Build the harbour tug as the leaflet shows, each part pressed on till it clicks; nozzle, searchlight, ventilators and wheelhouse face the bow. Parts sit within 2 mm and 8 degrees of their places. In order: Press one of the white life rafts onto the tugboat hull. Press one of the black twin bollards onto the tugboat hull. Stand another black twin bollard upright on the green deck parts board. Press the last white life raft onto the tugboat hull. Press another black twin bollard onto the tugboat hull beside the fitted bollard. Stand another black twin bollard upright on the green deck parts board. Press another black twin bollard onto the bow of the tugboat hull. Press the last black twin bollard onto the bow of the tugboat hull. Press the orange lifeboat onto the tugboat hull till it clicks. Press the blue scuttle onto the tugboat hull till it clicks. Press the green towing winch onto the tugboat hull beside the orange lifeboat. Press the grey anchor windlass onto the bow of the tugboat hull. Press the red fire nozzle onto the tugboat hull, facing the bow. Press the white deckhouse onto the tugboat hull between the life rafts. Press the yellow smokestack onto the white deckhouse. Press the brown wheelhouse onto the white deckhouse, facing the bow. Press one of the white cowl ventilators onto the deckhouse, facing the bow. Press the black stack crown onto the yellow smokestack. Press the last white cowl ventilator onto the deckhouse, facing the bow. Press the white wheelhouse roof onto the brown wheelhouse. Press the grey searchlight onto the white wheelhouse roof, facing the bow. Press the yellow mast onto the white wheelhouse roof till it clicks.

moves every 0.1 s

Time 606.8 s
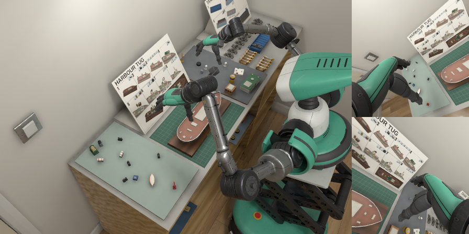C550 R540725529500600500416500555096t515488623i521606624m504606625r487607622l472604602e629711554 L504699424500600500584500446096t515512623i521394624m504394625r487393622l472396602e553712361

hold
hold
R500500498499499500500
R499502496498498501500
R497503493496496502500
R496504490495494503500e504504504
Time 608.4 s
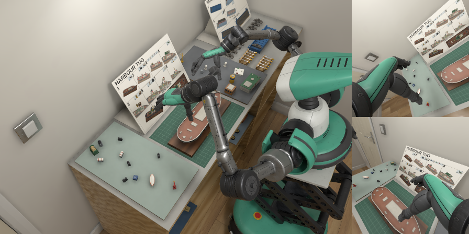C550 R537726499484582445402492517096t515488623i521606624m504606625r487607622l472604602e636721561 L504699424500600500584500445096t515512623i521394624m504394625r487393622l472396602e553712361

R509483470473490513500e514517510
R512477473471491513500e516517510
R514472478470493513500e516517509
R515467485468495513500e518517509
R516465493466497513500e519517508
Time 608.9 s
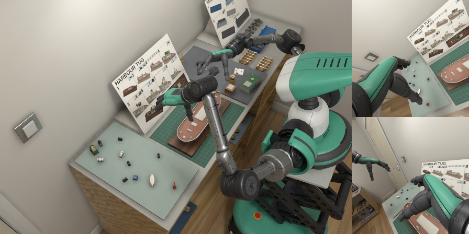C550 R543711486478539411404476513096t515488623i521606624m504606625r487607622l472604602e644729566 L504699424500600500584500446096t515512623i521394624m504394625r487393622l472396602e553712361

R517463502464500512500e520518507
R517463512463503512500e521517506
R516465522463506511500e521517506
R515469532462508509500e522516505
R515473542460510506500e523516504
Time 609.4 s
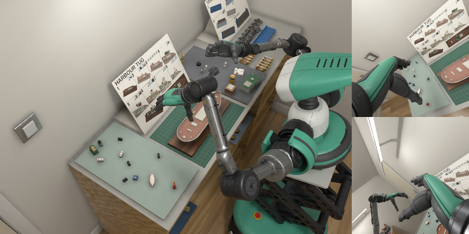C550 R551691496468474409411475538096t515488623i521606624m504606625r487607622l472604602e655737569 L504699424500600500584500446096t515512623i521394624m504394625r487393622l472396602e553712361

R514477554457513503500e522514502
R514484566453514500500
R516490579446513498500
R517497590437510496500
R519504592431505497500
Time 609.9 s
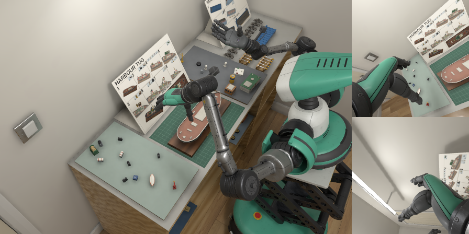C550 R558684537451417474423528557096t515488623i521606624m504606625r487607622l472604602e668742570 L504699425500600500584500445096t515512623i521394624m504394625r487393622l472396602e553712361

R520511585428501501500
R521516574428498506500
R521521562428496510500
R522524550430497513500
R522526536434498514500
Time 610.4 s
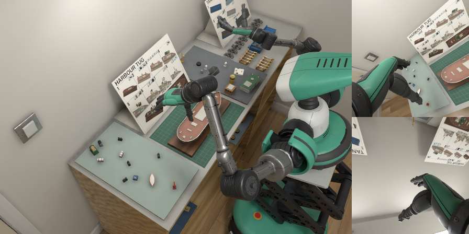C550 R569694574460443572415553495096t515488623i521606624m504606625r487607622l472604602e675743570 L504699424500600500584500446096t515512623i521394624m504394625r487393622l472396602e553712361

R522527524437500514500
R522528514439502514500
R522527506442504513500e509498499
R522527500446507512500e510497499
R522526495449509510500
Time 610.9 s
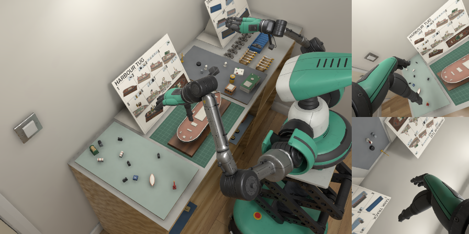C550 R581712579471525592406508468096t515488623i521606624m504606625r487607622l472604602e680743569 L504699424500600500584500446096t515512623i521394624m504394625r487393622l472396602e553712361

R522525493452511508500
R523522493455512506500
R523521494459514505500
R522520496462516503500
R520518498466518502500
